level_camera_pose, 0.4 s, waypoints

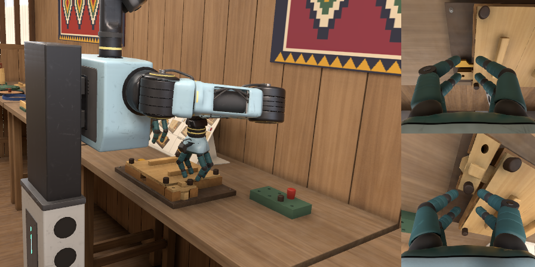R 6 426 1299, 1 100 8, -86 -3 51, 32, tips 18 -24 131, 19 24 131, -19 23 130, -19 -23 131. L -154 379 1573, 0 100 0, 59 0 -81, 25, tips 18 20 131, 19 -21 131, -19 -21 131, -19 21 131. Base. Camera 1313, 1 22 98, 100 -6 0
R502607575501600508414497551032t500500500i500500500m500500500r500500500 L461595643500600500559500419025t500500500i500500500m500500500r500500500 B500500500

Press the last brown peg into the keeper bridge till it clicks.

R519603571499600508400498509032m500501500r500499500
